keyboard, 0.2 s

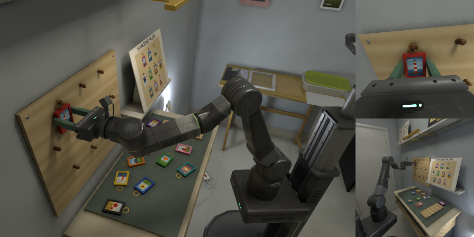R -314 473 635, -95 0 32, 32 -1 95, 57. Base. Camera 953, 3 59 81, 100 -6 0

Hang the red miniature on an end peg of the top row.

> d1 f1 w1 z17
